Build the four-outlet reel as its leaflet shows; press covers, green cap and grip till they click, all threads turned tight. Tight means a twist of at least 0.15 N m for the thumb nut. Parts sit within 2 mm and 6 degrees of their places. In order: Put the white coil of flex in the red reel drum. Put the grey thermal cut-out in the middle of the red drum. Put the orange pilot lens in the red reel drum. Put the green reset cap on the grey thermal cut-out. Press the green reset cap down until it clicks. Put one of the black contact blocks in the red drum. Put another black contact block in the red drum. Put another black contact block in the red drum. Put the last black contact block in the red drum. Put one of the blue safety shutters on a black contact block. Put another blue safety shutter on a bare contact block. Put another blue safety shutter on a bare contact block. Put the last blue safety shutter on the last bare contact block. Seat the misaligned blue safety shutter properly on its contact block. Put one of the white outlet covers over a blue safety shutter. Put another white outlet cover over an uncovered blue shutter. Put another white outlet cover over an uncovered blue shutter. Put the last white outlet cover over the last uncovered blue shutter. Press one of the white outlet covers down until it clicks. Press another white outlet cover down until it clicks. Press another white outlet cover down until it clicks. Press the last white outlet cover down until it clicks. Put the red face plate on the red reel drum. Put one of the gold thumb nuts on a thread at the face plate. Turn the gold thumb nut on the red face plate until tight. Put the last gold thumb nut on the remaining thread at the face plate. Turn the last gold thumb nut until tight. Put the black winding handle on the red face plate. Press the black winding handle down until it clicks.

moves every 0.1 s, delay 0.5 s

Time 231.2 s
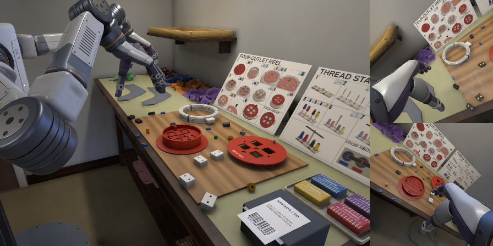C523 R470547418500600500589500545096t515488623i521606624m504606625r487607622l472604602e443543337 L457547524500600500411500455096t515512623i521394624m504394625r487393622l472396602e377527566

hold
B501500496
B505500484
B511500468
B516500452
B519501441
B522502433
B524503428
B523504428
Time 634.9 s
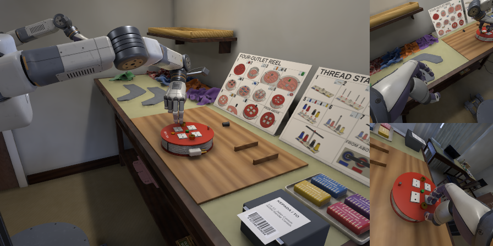C523 R497586463498599486488486402030t515524624i524570626m506568625r490540565l479539557e461519428 L382550567510593464405498469027t515486624i521423625m506466576r491468567l480466561e277530563

hold
hold
hold
hold
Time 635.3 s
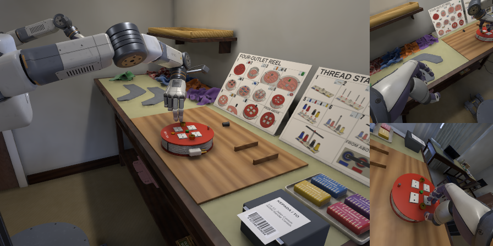C523 R497585463498599486488486402031t515524624i524570626m506569625r490540566l479539559e461518428 L382550567510593464405498469027t515486624i521423625m506466576r491468567l480466561e277530563

R500500501
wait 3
R506500497507500499500
R511501494513500498500
R510506494513500498500
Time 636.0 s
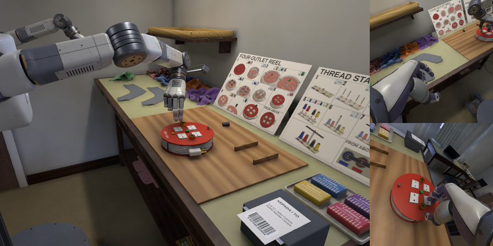C523 R497585464498599486488486402031t515524624i524570626m506569625r490540566l478539560e461518428 L382550567510593464405498469027t515486624i521423625m506466576r491468567l480466561e277530563

R505513497
R501512500
hold
hold
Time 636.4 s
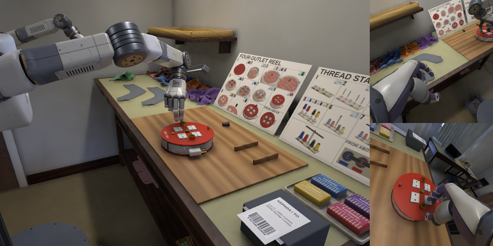C523 R499585463500600494488494401031t515524624i524570626m506569625r490540566l478539560e463517424 L382550568510593464405498469027t515486624i521423625m506466576r491468567l480466561e277530563

hold
hold
hold
Rt500503500i500497499m500499500
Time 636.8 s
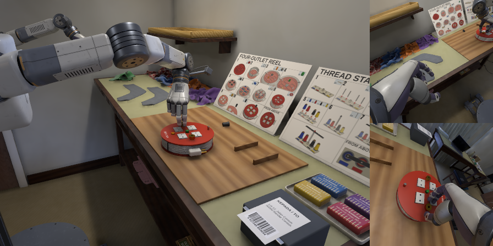C523 R500589463500600500488500401031t515524624i524570626m506569625r490540566l478539560e464518420 L382550568510593464405498469027t515486624i521423625m506466576r491468567l480466561e277530563

Rt501511498i499493499m500495499r500500498l500500498
Rt500504499i500497499m500498499r500500499l501500500
Rt501513497i499493498m500494498r500500498l501500498
R500500500500496500500t499495501i501503500m500501501r500500501l500500501
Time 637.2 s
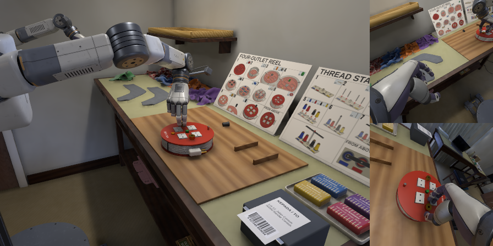C523 R500589462500600500488500401031t515524624i524570626m506569625r490540566l478539560e464518420 L382550567510593464405498469027t515486624i521423625m506466576r491468567l480466561e277530563

R500499500500489500500
R500499500500483500500t499491502
R500499500500480500500t500496501e499488494
R500499500500480500500
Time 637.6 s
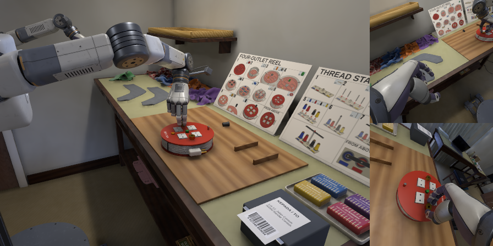C523 R500589462500600500488500401019t516531623i523564624m506566624r490540565l479539559e464518420 L382550567510593464405498469027t515486624i521423625m506466576r491468567l480466561e277530563

R500498500500480500500t500501500
R500499500500480500500t500501500i500500501
R500499500500480500500
R500500500500480500500
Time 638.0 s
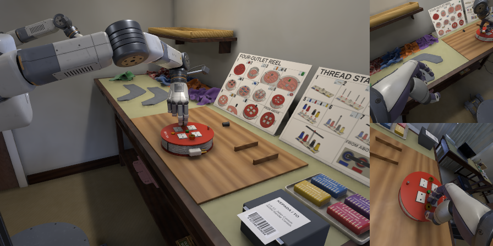C523 R500588463500600500507500400027t515526624i524567625m506567625r490540566l478539559e464516418 L382550567510593464405498469027t515486624i521423625m506466576r491468567l480466561e277530563

R500500500500480500500
R500500500500480500500
R500500500500481500500
R500500500499481499500e499492489
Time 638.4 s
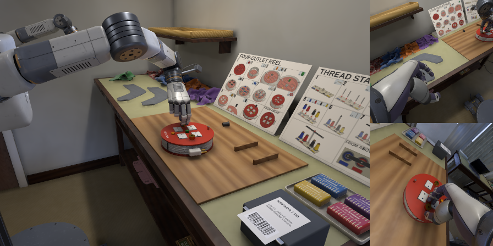C523 R500588463500600500534500406026t515526624i524568626m506567625r490540566l478539559e464512414 L382550567510593464405498469027t515486624i521423625m506466576r491468567l480466561e277530563

R500501500498480498500
R499502501497480497500e502501489
R499502501496480496500
R499503500496480496500e503505487
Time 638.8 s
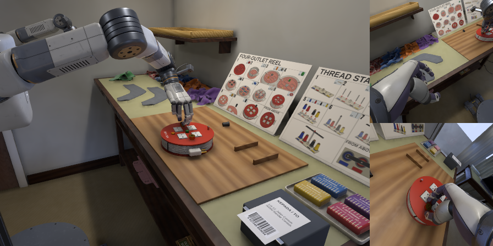C523 R500588463500600500558500418026t515526624i524568626m506567625r490540566l478539559e464510409 L382550567510593464405498469027t515486624i521423625m506466576r491468567l480466561e277530563

R499503500497480496500e504508484
R498503500498480496500
R499502500498481495500
R499502500498484496500
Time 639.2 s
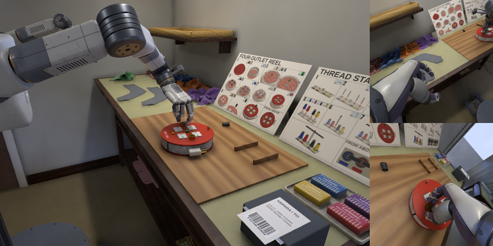C523 R500588463504600497577495437026t515526624i524568626m506567625r490540566l478539559e464509405 L382550568510593464405498469027t515486624i521423625m506466576r491468567l480466561e277530563

hold
hold
hold
Rt500505500i500493500m500495500
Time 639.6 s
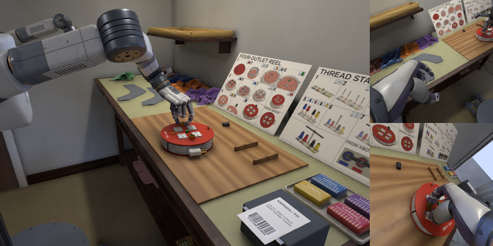C523 R500589463511599495591488460026t515526624i524568626m506567625r490540566l478539559e465511399 L382550567510593464405498469027t515486624i521423625m506466576r491468567l480466561e277530563

hold
Ri500493499m500495500
Rt500504500i500493499m500495500
Rt500504499i499496499m500498499
Rt502514496i498492498m500494497r500500498l501500498
